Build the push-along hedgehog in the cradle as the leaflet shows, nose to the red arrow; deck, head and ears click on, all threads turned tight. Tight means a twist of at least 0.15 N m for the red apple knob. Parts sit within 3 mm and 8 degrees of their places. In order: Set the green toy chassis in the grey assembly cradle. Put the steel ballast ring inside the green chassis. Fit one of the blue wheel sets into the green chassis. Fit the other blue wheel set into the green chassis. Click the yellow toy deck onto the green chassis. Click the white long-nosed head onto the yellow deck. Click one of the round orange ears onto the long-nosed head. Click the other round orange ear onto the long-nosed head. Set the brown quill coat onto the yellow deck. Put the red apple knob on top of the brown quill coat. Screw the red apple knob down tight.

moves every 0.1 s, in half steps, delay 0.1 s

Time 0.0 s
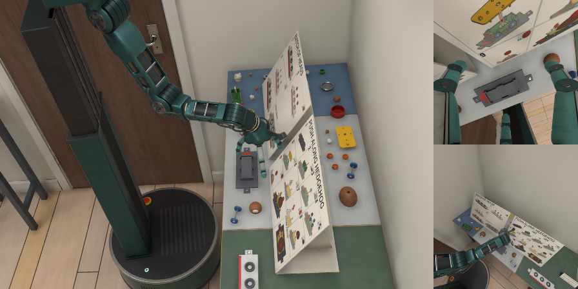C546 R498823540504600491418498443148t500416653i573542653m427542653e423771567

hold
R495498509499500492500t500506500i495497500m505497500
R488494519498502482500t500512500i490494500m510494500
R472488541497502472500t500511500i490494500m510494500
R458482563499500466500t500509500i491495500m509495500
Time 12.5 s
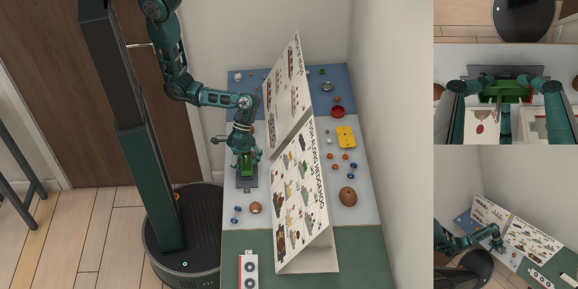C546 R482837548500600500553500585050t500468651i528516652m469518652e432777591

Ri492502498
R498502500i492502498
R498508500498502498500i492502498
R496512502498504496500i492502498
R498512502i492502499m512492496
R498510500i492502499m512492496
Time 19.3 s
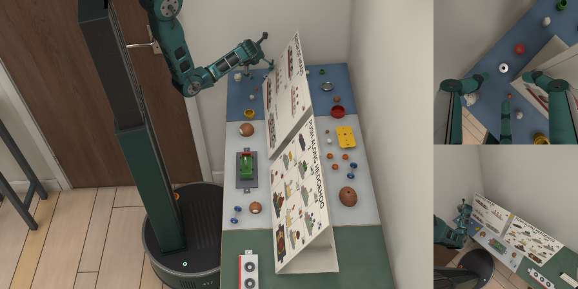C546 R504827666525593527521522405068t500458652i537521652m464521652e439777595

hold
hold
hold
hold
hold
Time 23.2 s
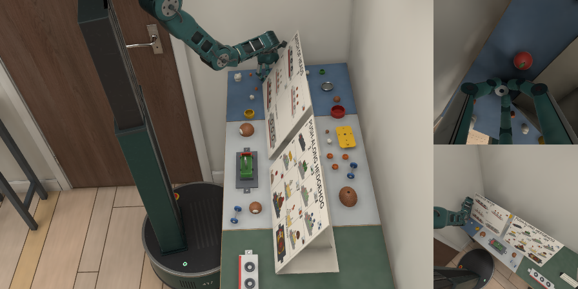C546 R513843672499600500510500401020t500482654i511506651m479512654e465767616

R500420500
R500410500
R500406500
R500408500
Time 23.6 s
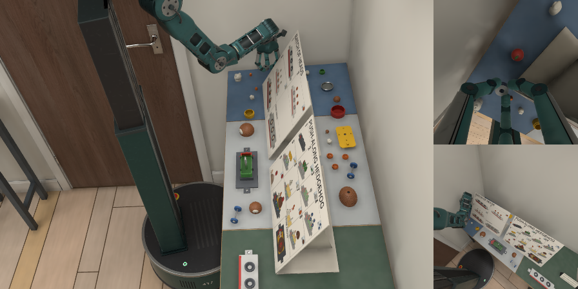C546 R513828672500600500510500401020t500482654i511506651m479512654e463769614

R500414500500498500500
R498432500502492496500
R494454498504484494500
R492476488508474488500
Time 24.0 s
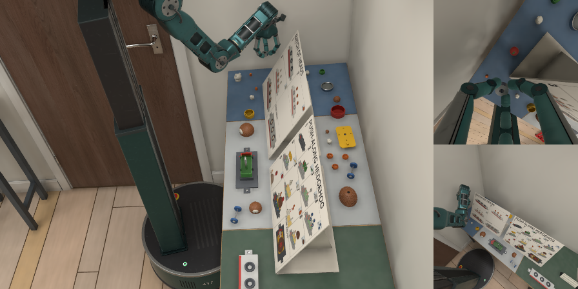C546 R513810672501600501512501401020t500482654i511506651m479512654e463768614

R492488478512466482500m510496497
R491496462516456474500m510496497
R491498450517448466500m510496496
R489500440513444458500m510496496
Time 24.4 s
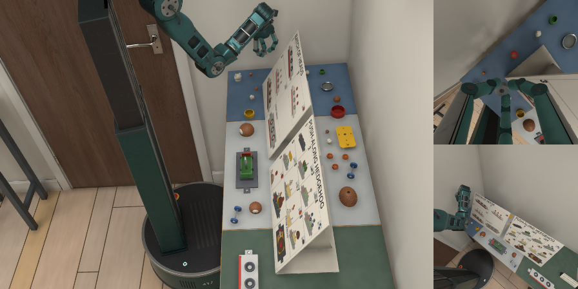C546 R511807668513599510536505407020t500482654i511506651m479512654e459771609

R489500438507440452500m510496496
R487502440497438450500m510496496
R485506446489438450500m510496496
R483508450479440452500m510496496
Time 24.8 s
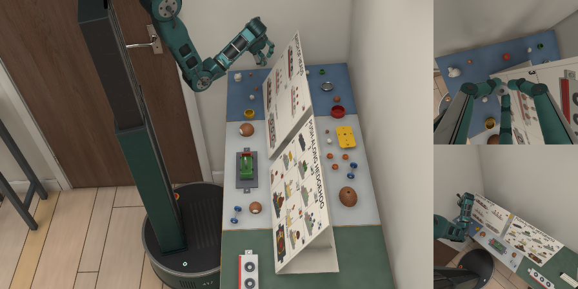C546 R509807656536589527571492430020t500482654i511506651m479512654e447776598

R483508454471440454500m511497496
R483508458465442457500m511497496
R483510464461442459500m511497496
R485510468459442461500m511497496
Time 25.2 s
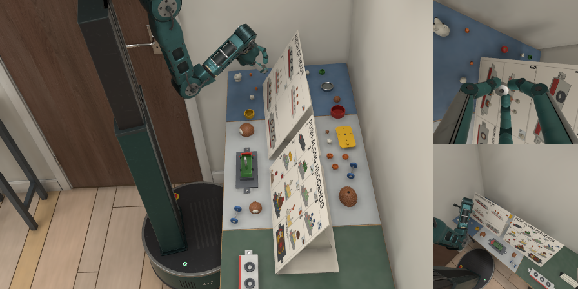C546 R506808646552580531585457469020t500482654i511506651m479512654e437777593

R488508472457444463500m511497496
R498504472457444465500m511497496
R506502470455444467500m511497496
R515496462452446469500m511497496
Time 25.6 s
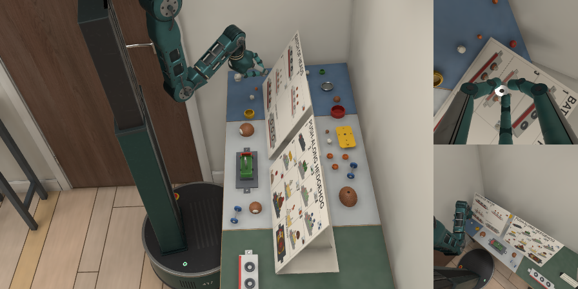C546 R505809640560573532572433519020t500482654i511506651m479512654e431777590

R519492456448446471500m511497496
R517488452444446477500m511497496
R513490448442448483500m511497496
R513492450440450491500m511497496
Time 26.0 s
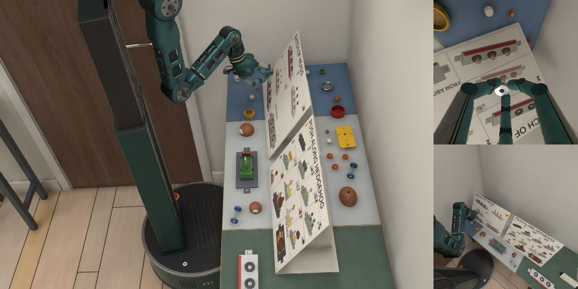C546 R508808631562572530541437566020t500482654i511506651m479512654e429777588

R515494452438450497500m511497496
R521494448438448501500m511497496
R523494440440448505500m511497496
R523494428442446509500m511497496
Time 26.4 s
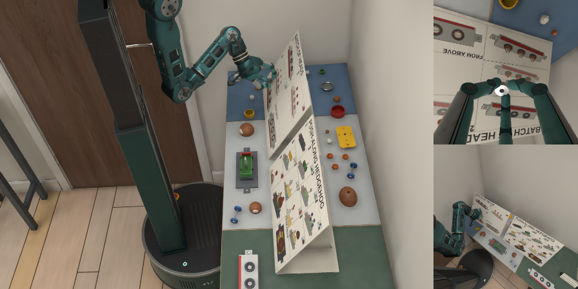C546 R511807620555581520508471595020t500482654i511506651m479512654e430777589

R523494418444446513500m511497496
R519494408448448517500m511497496
R515496406456454517500m511497496
R507498412470468514500m511497496
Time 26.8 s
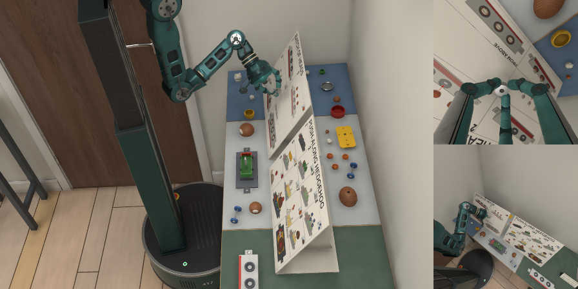C546 R515806603542590505471508595020t500482654i511506651m479512654e430777589

R501502416480480510500m511497496
R495508410484490508500m511497496
R488516398486494506500m511497496
R482520392486494506500m511497496
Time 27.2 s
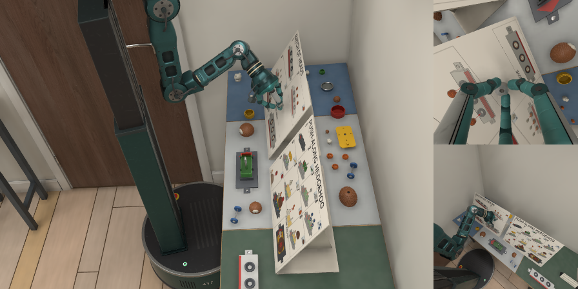C546 R515807585534594496454521586020t500482654i511506651m479512654e427777589

R474522394486492508500m511497496
R473522406488492508500m511497496
R471520424494496506500m511497496
R467516453498502504500m511497496
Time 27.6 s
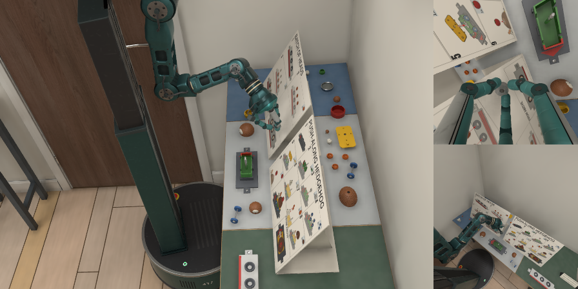C546 R510811563528595489448525581020t500482654i511506651m479512654e422777592

R464514475500506504500m511497496
R476508490m511497496
R490502498m511497496
R500500502500502500500m511497496
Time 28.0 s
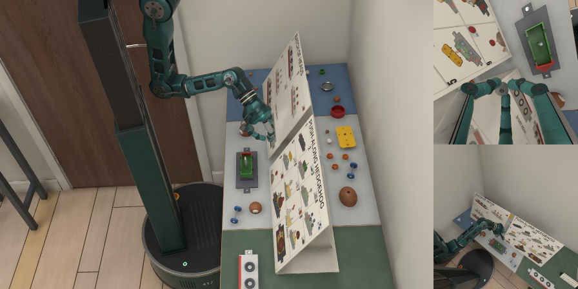C546 R504814556525596488448524582020t500482654i511506651m479512654e418776595

Rm511497496
Rm511497496
Rm511497496 B499500499
Rm511497496 B490500494
